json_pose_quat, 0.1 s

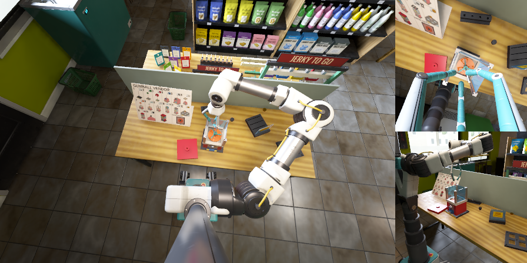R 434 -82 332, 1 0 -100, -26 -96 0, 27, tips 0 -21 200, 17 10 199, -17 10 200. Base. Camera 59 -4 1125, 36 1 -93, 3 -100 0
{"arm": {"position": [0.434, -0.082, 0.332], "rotation": [0.001, -0.991, 0.133, -0.006], "gripper": 0.027, "thumb": [0.000, -0.021, 0.200], "index": [0.017, 0.010, 0.199], "middle": [-0.017, 0.010, 0.200]}, "base": [0.000, 0.000, 0.000]}

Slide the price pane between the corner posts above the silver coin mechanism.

{"arm": {"position": [0.442, -0.136, 0.338], "rotation": [0.000, -0.982, 0.189, -0.002], "gripper": 0.028, "index": [0.018, 0.010, 0.199], "middle": [-0.017, 0.011, 0.200]}}
